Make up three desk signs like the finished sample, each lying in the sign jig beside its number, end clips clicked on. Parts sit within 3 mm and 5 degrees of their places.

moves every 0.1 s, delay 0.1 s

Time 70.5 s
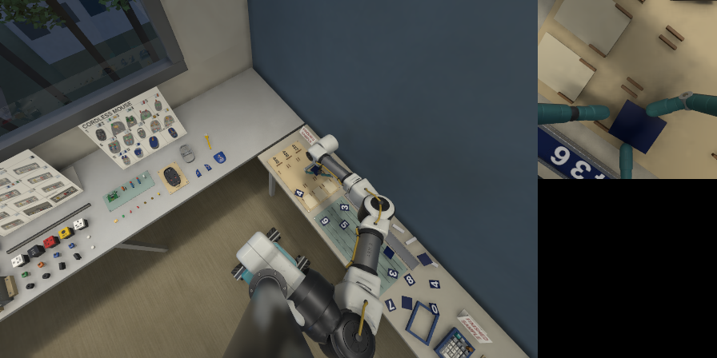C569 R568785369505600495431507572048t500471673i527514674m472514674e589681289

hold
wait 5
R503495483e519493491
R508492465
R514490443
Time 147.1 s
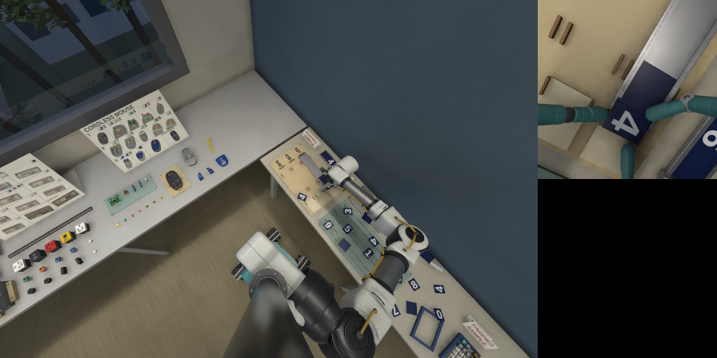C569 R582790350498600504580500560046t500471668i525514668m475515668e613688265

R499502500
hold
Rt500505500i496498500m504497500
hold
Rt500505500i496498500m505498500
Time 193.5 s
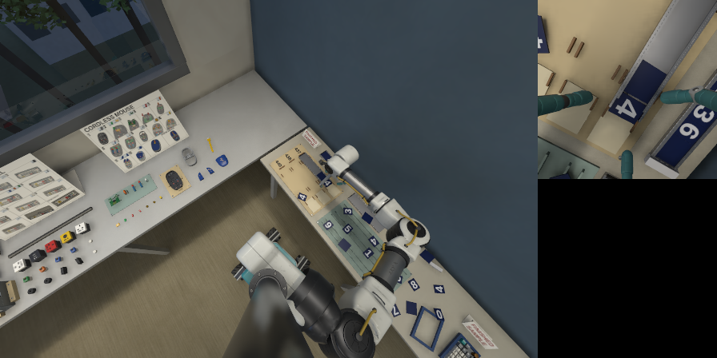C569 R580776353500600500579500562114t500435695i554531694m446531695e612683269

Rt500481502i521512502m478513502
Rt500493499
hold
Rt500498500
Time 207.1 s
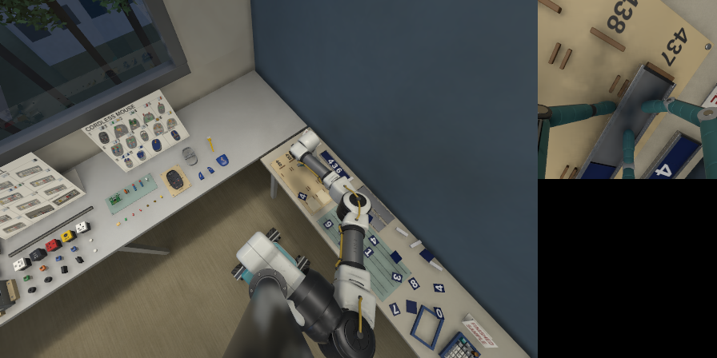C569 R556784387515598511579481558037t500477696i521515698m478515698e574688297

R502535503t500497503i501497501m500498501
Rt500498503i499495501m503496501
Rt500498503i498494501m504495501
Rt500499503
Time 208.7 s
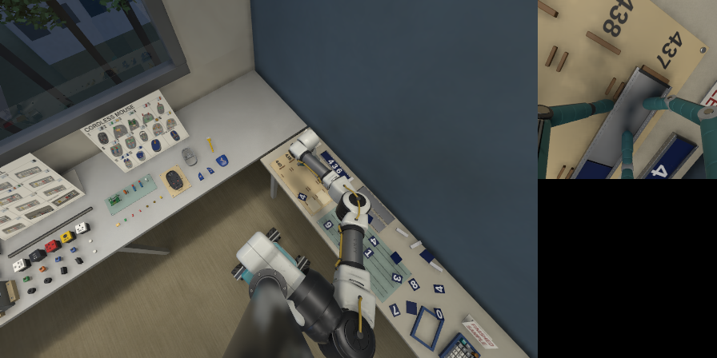C569 R555783386516598510579481559044t500473699i525515700m475515700e573688294

Rt500490502
R498503498t500490502
Rt500490502
Rt500490502
R498499498t500490501
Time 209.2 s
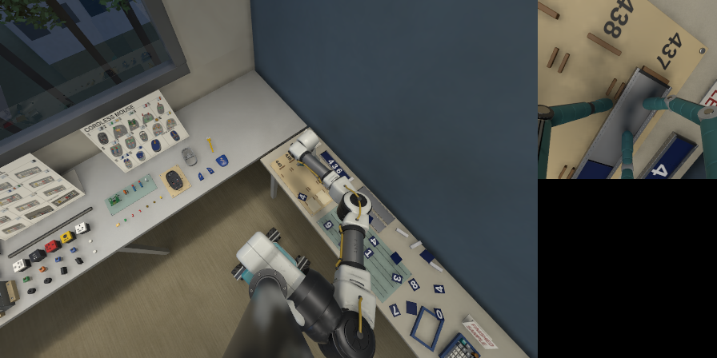C569 R555783385516598511579481559045t500472700i525515699m475515700e573688294

R499494497500500500500t500490501
R508491488501503502500
R520489475502508505500e548497480
R536490458503517510500t500506499e572502461
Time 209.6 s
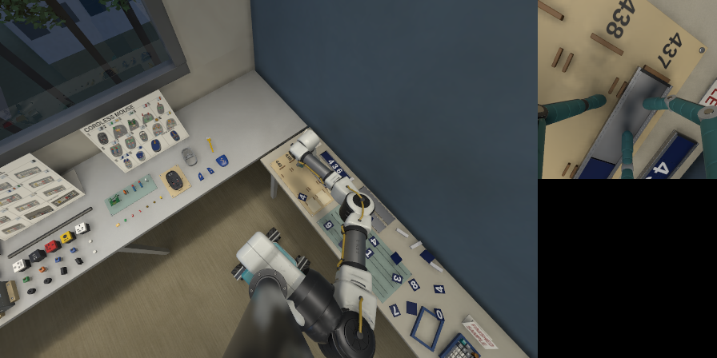C569 R556781383515598511580482557052t500462701i525515699m475515700e576687292

R547492445504525516500t500508499e585507443
R554497437504530520500t500507499e585513429
R555500434503532522500e576516421
R549502442501527518500e558514428
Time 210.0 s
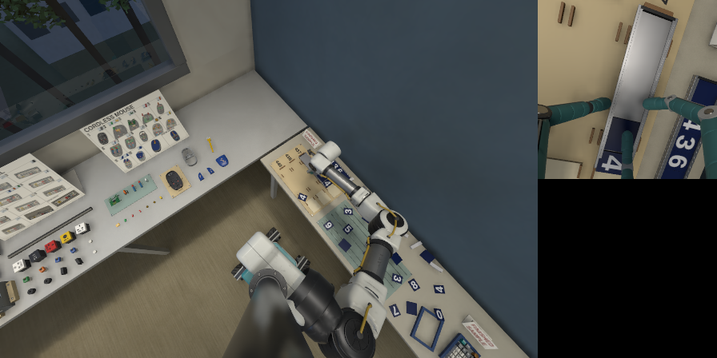C569 R569779367502599513594494534046t500470700i525515699m475515700e601689277

R538505453500520514500e540511442
R524504470
R511503485499505504500
hold
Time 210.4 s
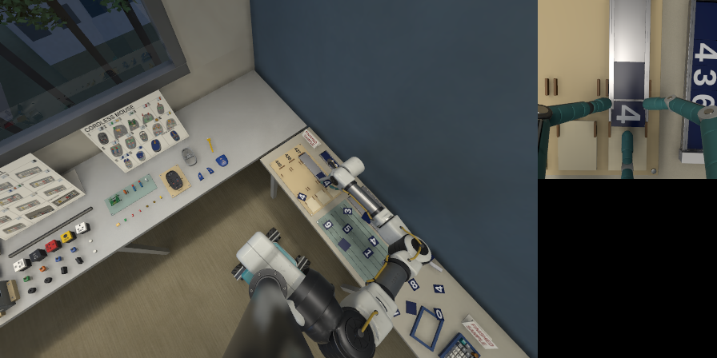C569 R580781353490598515599508513046t500470700i525515699m474515700e616693258

hold
hold
hold
hold
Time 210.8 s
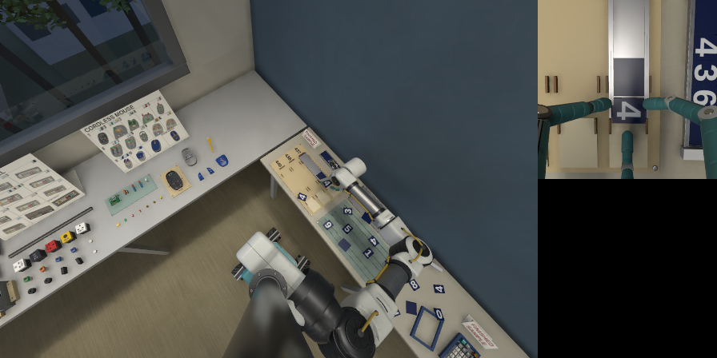C569 R581781353489598515599509512046t500470700i525515699m474515700e617693256

hold
R500500499
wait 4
R497501503
R495502507
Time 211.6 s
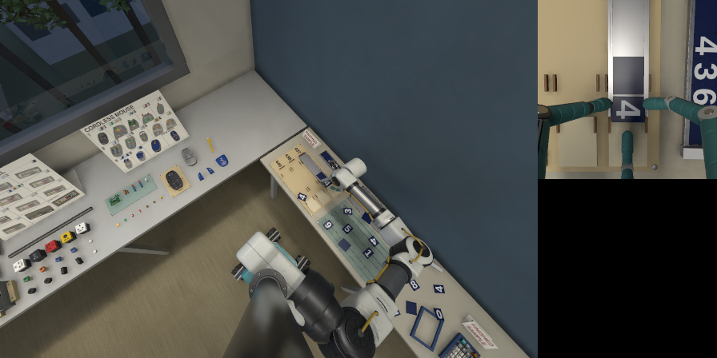C569 R581781352489598515599509512046t500470700i525515699m474515700e617693256

R492502510
R491501510
R491500510
R491500510
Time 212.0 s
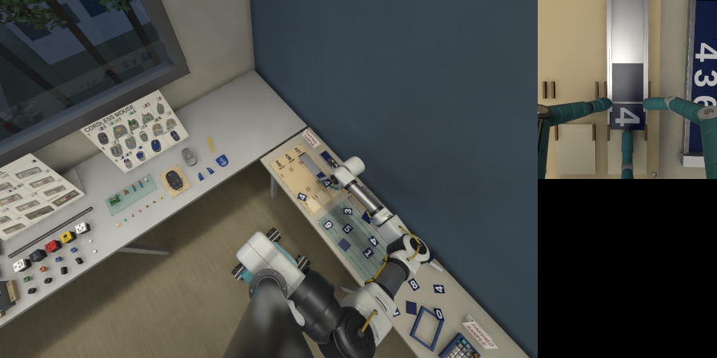C569 R580782355489598515599509512046t500470700i525515699m475515699e615694258

hold
hold
hold
hold
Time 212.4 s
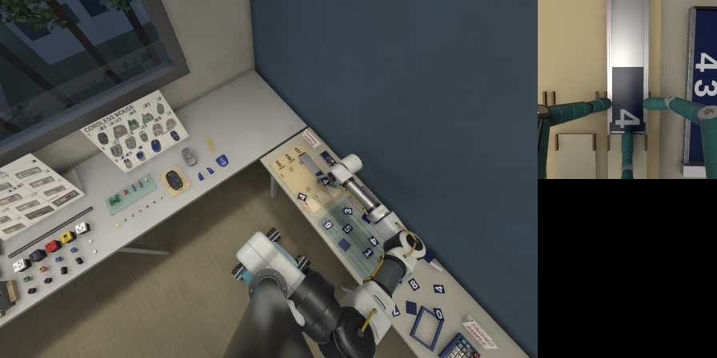C569 R578782357489598514599509512047t500470700i525515699m474515699e613694261

R499497500
R499494499
R500490499m502499500
R499487499499500499500m501500500
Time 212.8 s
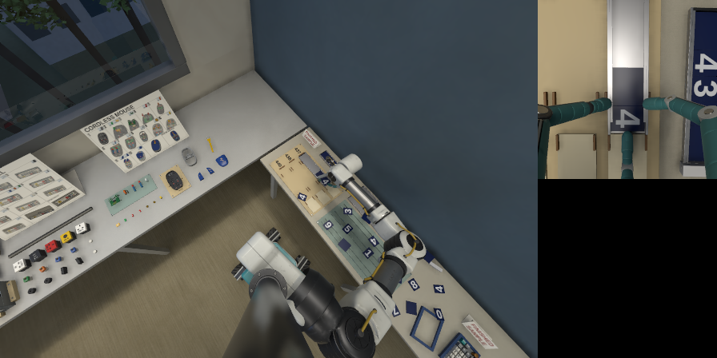C569 R578781357489598515599509512046t500470700i525515699m474515700e613694260

R498486501492500494500
R496487504486500489500
R496490504486500489500
hold
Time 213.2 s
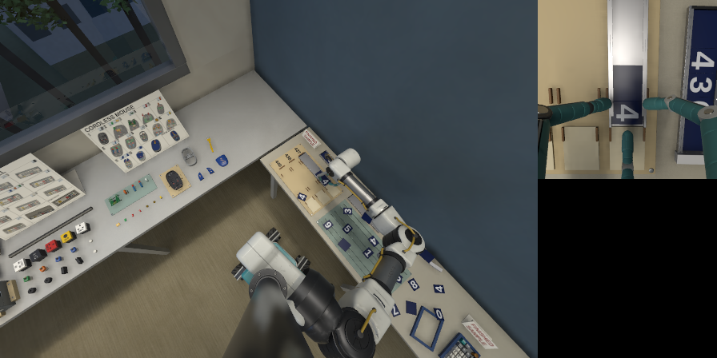C569 R578778357496600506599504511046t500470700i525515699m475515699e611691265

hold
hold
hold
R499499500
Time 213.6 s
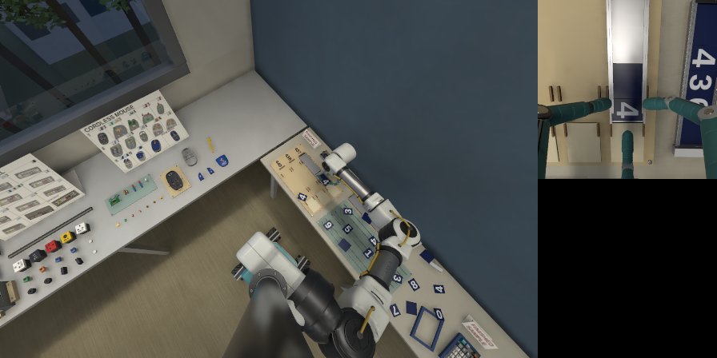C569 R578777357500600501599500511046t500470700i525515699m475515699e608689270

Rt500497501i503502501m497502501
Rt500482503i517510504m483510504
Rt500465504i534520504m466519504
Rt500451500i540523500m460523500
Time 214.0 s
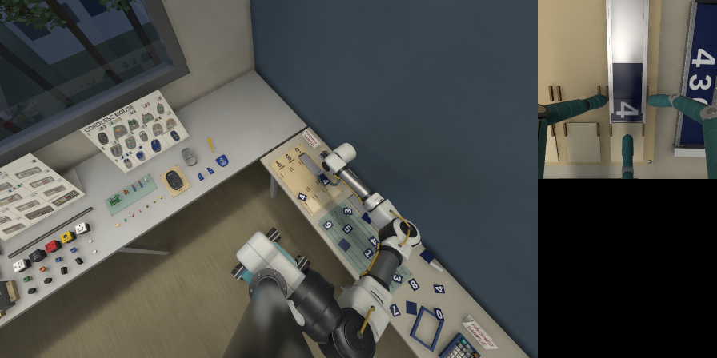C569 R578777357500600501599500511074t500457703i538522703m463522703e608689270

Rt500456496i537521496m463521496
Ri524513496m476514496
Rt500489497
Rt500497500
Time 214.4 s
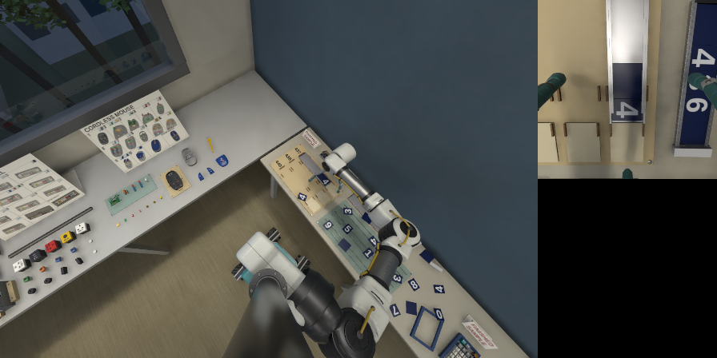C569 R578777357500600501599500511175t500405700i582547700m418547700e608689270

Rt500499500
R499498499t500507500i495498499m505497499
R500496497t500512500i490495500m510494500
R502494495500501500500t500512500i490495500m509494500e506494497
R504493492t500512500i490494500m510494500
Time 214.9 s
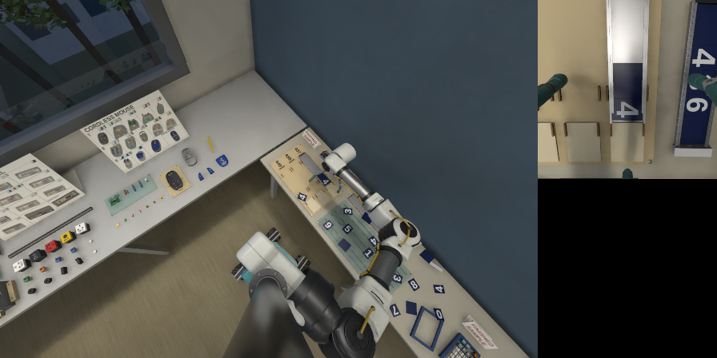C569 R578777356500600501599500511165t500412700i577545700m423545700e608689270

R505493490t500511500i491494500m509495500
R505494488499501500500t500511500i491495500m509495500
R505495488t500511500i491495500m509495500
R506495487499502500500t500511500i491495500m509495500
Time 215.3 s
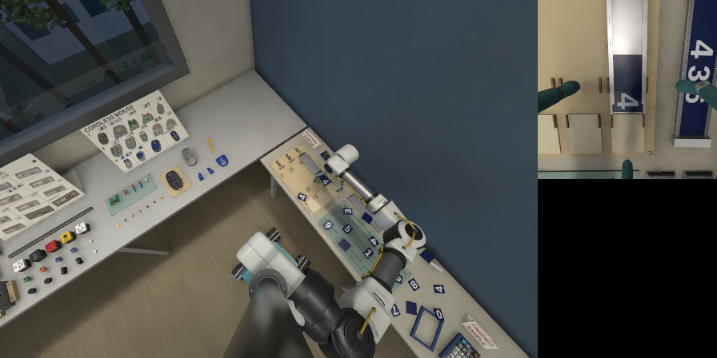C569 R580775354500600501599500510135t500427700i564537700m436537700e611687268

R506496487t500511500i491494500m509495500
R506497487t500511500i490494500m510494500
R506498487500501500500t500512500i490494500m510494500
R506498488500502500500t500512500i490495500m510494500
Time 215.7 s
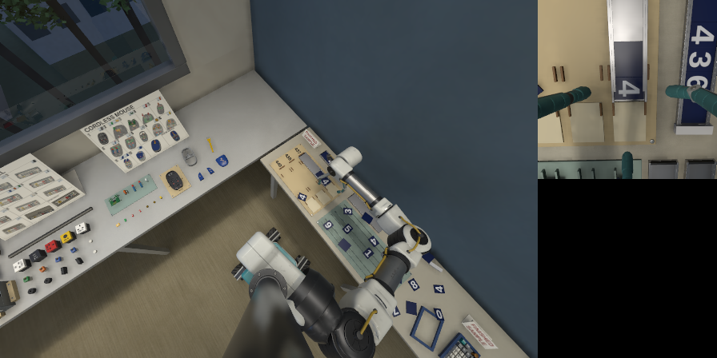C569 R582774350500600500600500509105t500443700i552530700m448530700e614687264

R507498487t500512498i490494500m510494500
R507498487500502500500t500512485i490494495m510494495
R506498487t500512475i490494484m510494484
R506498488500502499500t500510473i490494473m510494473
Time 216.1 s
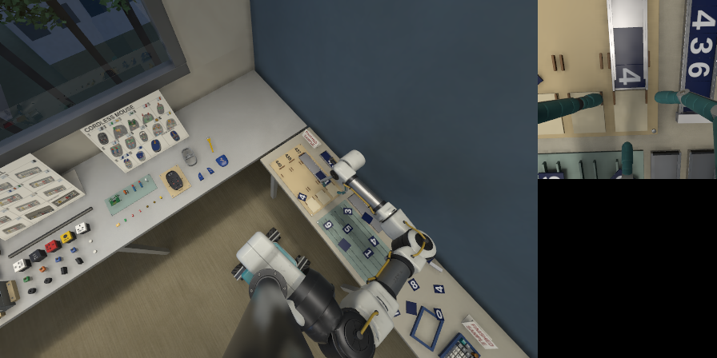C569 R585773346500600500600500507072t500460694i538522698m462522698e617687260

R506499488t500504487i492496475m508495475
R506500488500502500500t500502494i497499487m503499487
R506500487500502500500t500502497i499500501m501500501
R506500487500502500500t500507496i494496501m506497501
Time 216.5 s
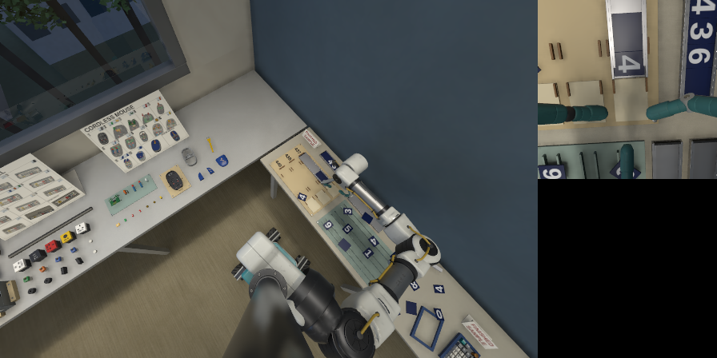C569 R587773342500600500600500505047t500470669i526515669m474515669e620687256

R506500487499502500500t500499500i499499497m501499497
R506501487499502500500t500498501e507498489
R506502488499502500500e507498489
R506502488500502500500e507498488
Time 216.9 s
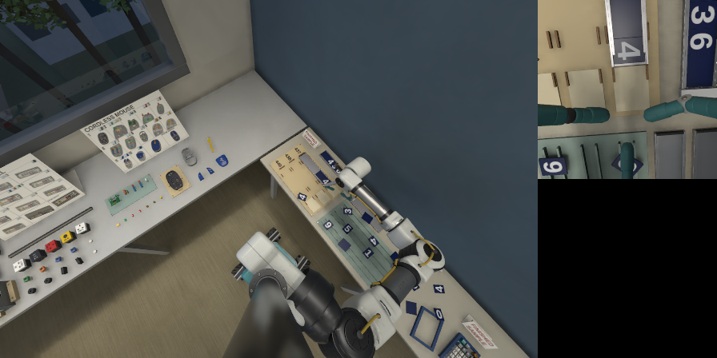C569 R589774338500600500600500503043t500471667i524514668m476514668e622687253

R506502488500502500500
R507502487500502500500
R506502487500502500500
R506502487500502500500
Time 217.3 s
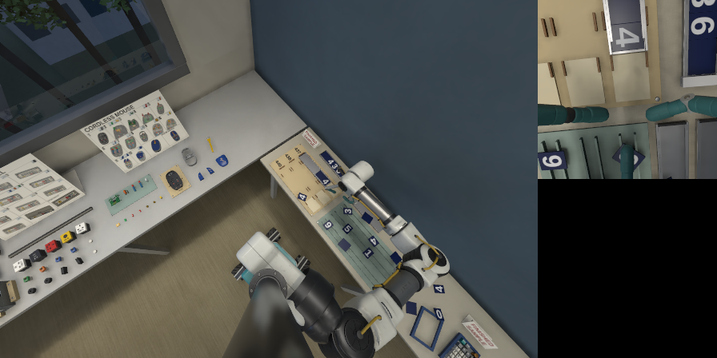C569 R592775334500600500600500500045t500471667i525515667m475514667e624687249

R506503488500502500500
R506503488500502500500
R506504488
R506503488499502499500
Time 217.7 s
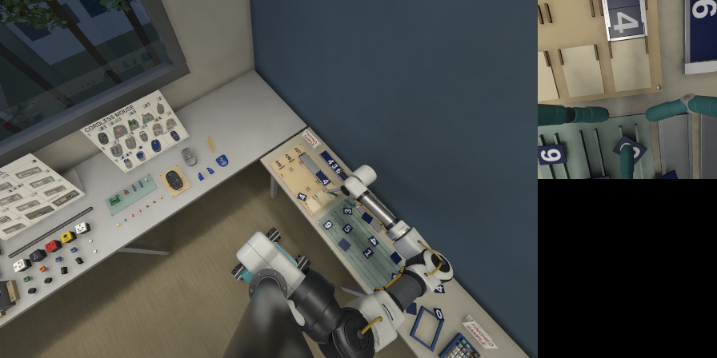C569 R594776330500600500600500498045t500471667i525515667m475514667e625687245

R506504488499502499500
R506504488
R506504488500502500500
R506504488
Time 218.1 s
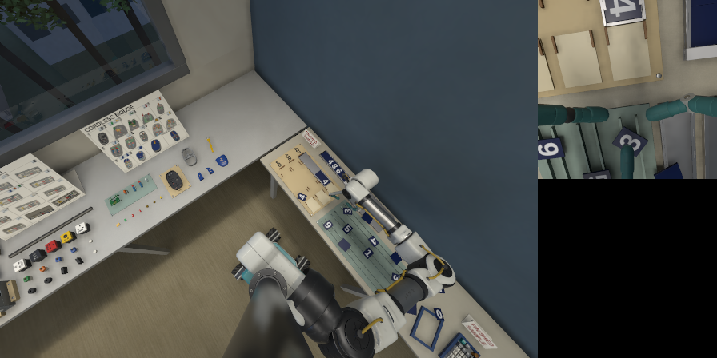C569 R596777326500600500600500496045t500471667i525515667m475514667e627688241

R505505488500502500500
R506505488
R505506489500502500500
R505505489
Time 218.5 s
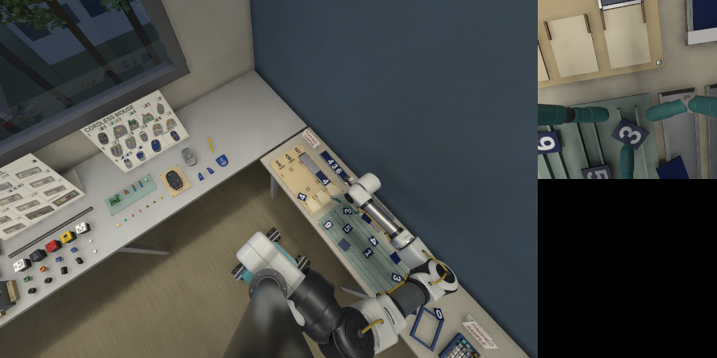C569 R599779322500600500600500494045t500471667i525515667m475514667e628689237

R505506489e504499489
R506506489500501500500
R506507489
R505507490500501500500
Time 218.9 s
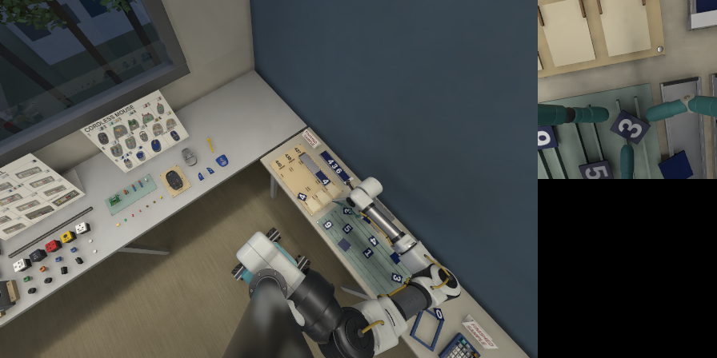C569 R601781319500600500600500493045t500471667i525515667m475514667e629689234

R505507489
R504508490500501500500
R504508492
R502508494
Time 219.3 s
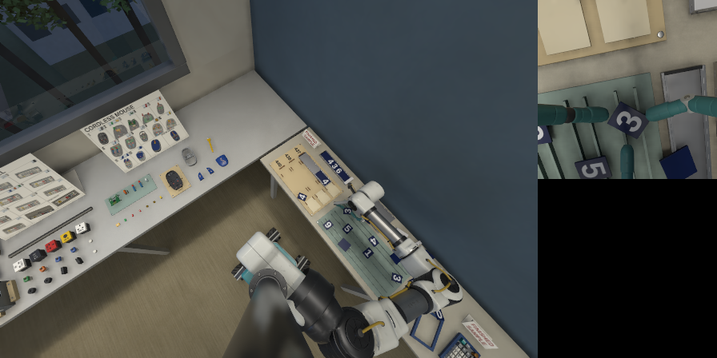C569 R603784315500600500600500492045t500471667i525515667m475514667e629689231

R501505496
hold
hold
hold
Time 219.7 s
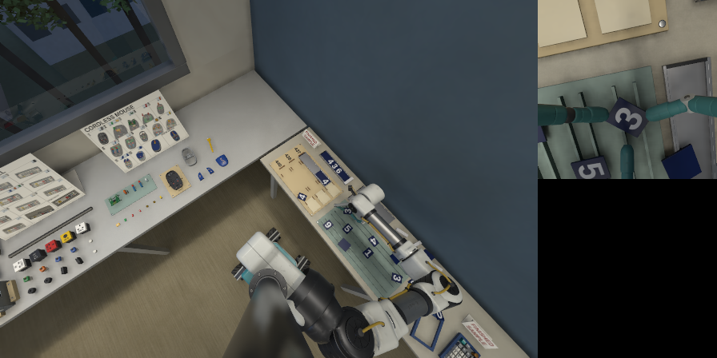C569 R604786314500600500600500491045t500471667i525515667m475514667e629690229

R499505500501500499500
R499511499502500498500
R499515499
R500513499
